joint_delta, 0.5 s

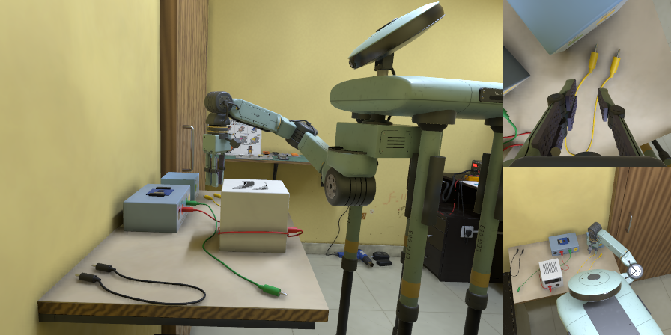R joints 96 106 -67 111 -66 105 -109, 558 -248 77, 0 0 -100, -76 -66 0, 30. Torso joints 592. Base. Camera 747 804 307, -28 -95 -17, -96 27 4

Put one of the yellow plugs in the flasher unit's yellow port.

R570526463489508465520500 B500500500
